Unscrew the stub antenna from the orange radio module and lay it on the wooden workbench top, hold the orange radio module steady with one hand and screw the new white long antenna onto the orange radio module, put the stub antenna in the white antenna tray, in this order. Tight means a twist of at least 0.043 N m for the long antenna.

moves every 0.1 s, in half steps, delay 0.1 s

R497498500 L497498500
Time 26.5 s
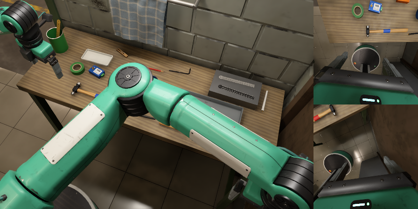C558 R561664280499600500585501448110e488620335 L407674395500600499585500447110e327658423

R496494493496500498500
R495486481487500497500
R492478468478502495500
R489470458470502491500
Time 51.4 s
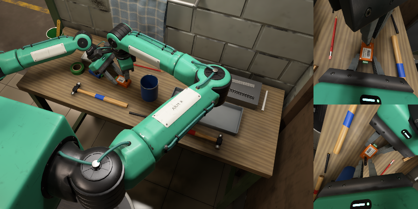C558 R468713419499600500473500596016e540649359 L461724423560574468454500411039e341691407

R499498498499612498500e495506504
R499500498500612500500
R499498498502610499500
R500498497500610497500
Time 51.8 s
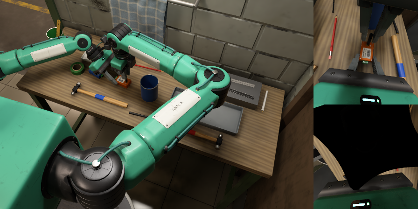C558 R468713419500600500562500579016e540651359 L461724423560574468454500411039e341691407

R499498498500610500500
R499498498500610500500e497510500
R500498497500612500500
R499498498500612500500
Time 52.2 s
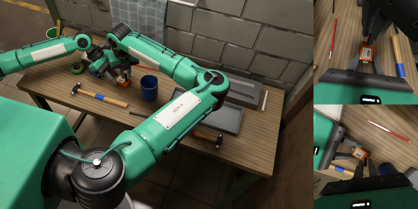C558 R468713419500600500598500518016e540654358 L461724423560574468454500411039e341691407

R499500498500610500500
R499500498500610497500e496512501
R499498498500610497500
R499498498500610500500
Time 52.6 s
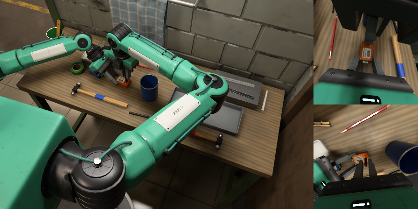C558 R468713419500600500580500439016e539657358 L461724423560574468454500411039e341691407

R500498497500612500500e497516497
R500498497502612499500
R499498498502610499500
R499498498500610500500
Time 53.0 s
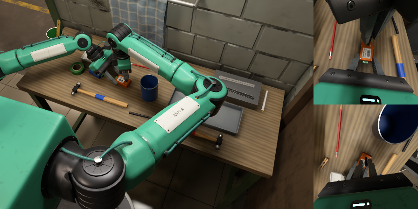C558 R468713419500600500509500400016e539660357 L461724423560574468454500411039e341691407

R499498498500586500500e494514499
R499500498500542500500
hold
R500498497
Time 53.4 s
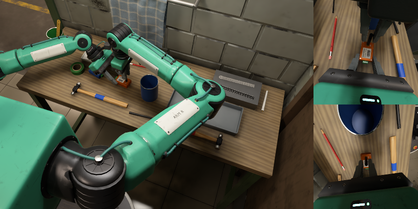C558 R468713419499600500460499408016e538663357 L461724423560574468454500411039e341691407

R500498497502500499484
hold
hold
hold
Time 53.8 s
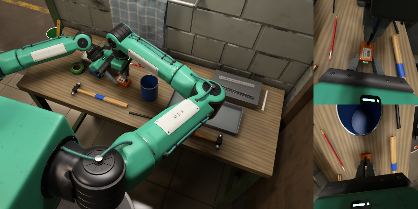C558 R468713419500600500460500408007e538663357 L461724423560574469454499411039e341691407

R500498500500474500500
R500498500500430500500
R500498500500400500500e502480506
R499498498500390500500
